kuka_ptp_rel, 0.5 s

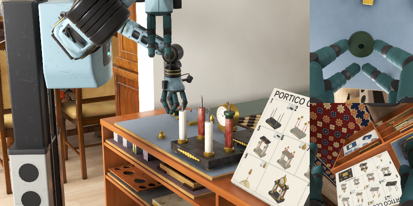R joints 127 73 -83 136 130 -110 -19, 268 -230 424, 0 0 -100, 0 100 0, 112, tips 19 -66 131, 19 66 131, -19 66 131, -19 -66 131. L joints 84 99 -114 117 -104 63 -33, 312 439 83, 0 0 -100, 59 -81 1, 28, tips 18 21 131, 19 -22 131, -19 -9 127, -19 8 127. Torso joints 750. Base. Camera 276 -1463 603, -2 97 -25, 100 1 -2

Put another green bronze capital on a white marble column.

L: PTP_REL {A1 3.00, A2 -7.14, A3 8.57, A4 12.99, A5 2.33, A6 12.36, A7 19.09}
L: GRIP(13.3)
L: SET_thumb({thumb_x 0.0, thumb_y 3.4, thumb_z 1.2})
L: SET_index({index_x 0.0, index_y -3.5, index_z 1.4})
L: SET_middle({middle_x 0.0, middle_y -2.8, middle_z 1.1})
L: SET_ring({ring_x 0.0, ring_y 4.0, ring_z 1.7})
